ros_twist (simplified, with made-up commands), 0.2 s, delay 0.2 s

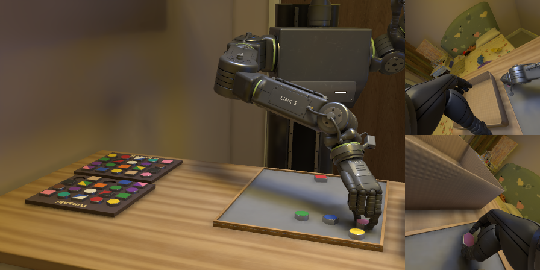R 681 -60 23, 0 0 -100, 97 26 0, 17, tips 13 18 104, 13 59 105, 6 36 62, -8 33 55, -18 33 50. L 510 56 373, 0 0 -100, -100 0 0, 81, tips 13 10 103, 18 -89 104, 3 -90 105, -11 -90 102, -24 -88 86. Base. Camera 1631 -426 415, -97 5 -23, 5 100 1

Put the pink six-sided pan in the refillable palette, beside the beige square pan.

right_twist: {linear: {x: 0.000, y: 0.000, z: 0.000}, angular: {x: 0.00, y: 0.00, z: 0.00}}
right_gripper: {position: 0.011}
right_thumb: {thumb_x: -0.002, thumb_y: 0.008, thumb_z: 0.000}
right_index: {index_x: -0.005, index_y: -0.009, index_z: 0.002}
right_middle: {middle_x: 0.000, middle_y: 0.000, middle_z: 0.000}
right_ring: {ring_x: 0.000, ring_y: 0.000, ring_z: 0.000}
right_little: {little_x: 0.000, little_y: 0.000, little_z: 0.000}
left_twist: {linear: {x: 0.000, y: 0.000, z: 0.000}, angular: {x: 0.00, y: 0.00, z: 0.00}}
left_gripper: {position: 0.081}
left_thumb: {thumb_x: 0.000, thumb_y: 0.000, thumb_z: 0.000}
left_index: {index_x: 0.000, index_y: 0.000, index_z: 0.000}
left_middle: {middle_x: 0.000, middle_y: 0.000, middle_z: 0.000}
left_ring: {ring_x: 0.000, ring_y: 0.000, ring_z: 0.000}
left_little: {little_x: 0.000, little_y: 0.000, little_z: 0.000}
cmd_vel: {linear: {x: 0.000, y: 0.000}, angular: {z: 0.00}}
